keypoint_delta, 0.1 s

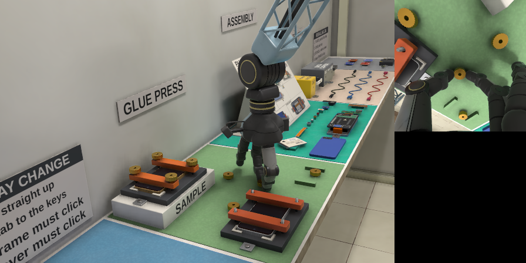R 135 469 937, 0 100 -1, -17 1 99, 23, tips 0 -25 175, 30 111 167, 0 21 177, -30 109 169. Base. Camera 1334, -2 34 94, 100 7 0

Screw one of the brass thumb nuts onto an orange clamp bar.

R497491491497499515502499486t500504499i500492505m500493498r500492505 B500500500
